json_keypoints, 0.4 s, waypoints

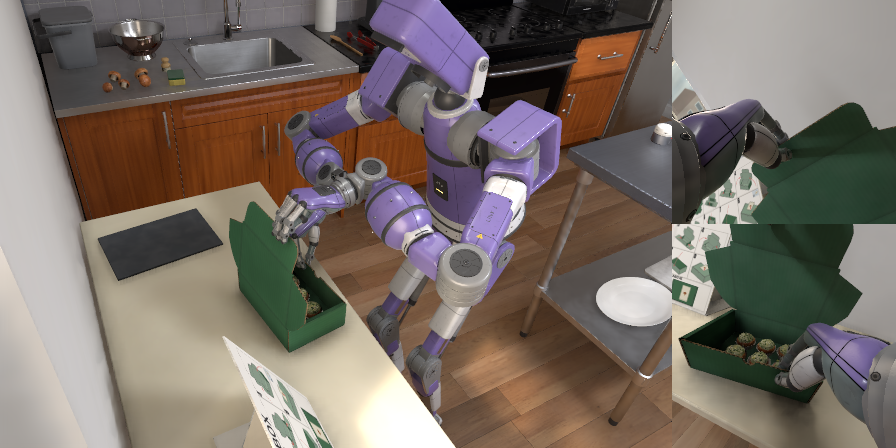R 416 -62 912, 17 37 -91, 99 -6 16, 0, tips 15 40 124, 21 54 125, 4 55 125, -13 55 122. L 529 23 1111, 69 0 -72, -72 0 -69, 0, tips 15 -42 123, 21 -54 126, 4 -54 126, -13 -55 123. Base. Camera 950 753 1772, -49 -63 -60, -81 58 5
{"right": {"points": [395.3, -106.9, 1021.3, 405.8, -61.7, 910.1, 425.5, -63.0, 913.3], "thumb": [15.3, 40.3, 124.3], "index": [20.8, 53.7, 125.4], "middle": [3.8, 54.6, 124.9], "ring": [-12.9, 54.6, 122.3]}, "left": {"points": [446.6, 23.4, 1198.0, 522.3, 23.0, 1104.4, 536.7, 22.9, 1118.2], "thumb": [15.0, -41.7, 123.2], "index": [20.6, -54.0, 125.5], "middle": [3.7, -54.3, 125.6], "ring": [-13.0, -55.4, 122.7]}, "base": [0.0, 0.0, 0.000]}

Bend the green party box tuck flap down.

{"right": {"points": [396.2, -107.0, 1021.1, 406.4, -61.8, 909.9, 426.5, -63.2, 913.1], "thumb": [18.2, 64.0, 113.5], "index": [19.8, 39.9, 119.5], "middle": [4.7, 47.5, 121.3], "ring": [-12.0, 49.4, 120.2]}, "left": {"points": [427.2, 22.8, 1160.4, 510.9, 22.4, 1073.8, 524.0, 22.3, 1088.9], "thumb": [18.0, -63.7, 114.2], "index": [19.8, -39.3, 119.2], "middle": [4.4, -46.1, 121.8], "ring": [-12.0, -49.4, 119.7]}, "base": [0.1, -0.2, 0.000]}
